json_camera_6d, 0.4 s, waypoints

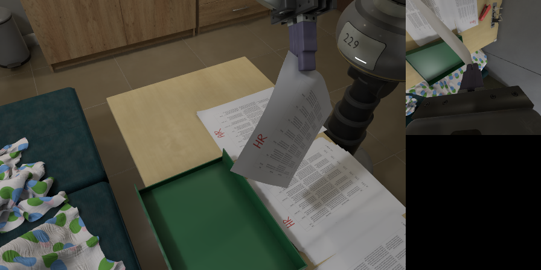R 163 -115 497, 7 99 9, 44 5 -90, 2. Camera 1438, 1 -66 -75
{"arm": {"position": [0.163, -0.115, 0.497], "rotation": [0.893, -0.106, 0.437, 0.443, 0.046, -0.895], "gripper": 0.002}}

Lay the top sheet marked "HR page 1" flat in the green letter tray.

{"arm": {"position": [0.066, -0.064, 0.447], "rotation": [0.957, 0.276, 0.091, 0.063, 0.109, -0.992], "gripper": 0.000}}
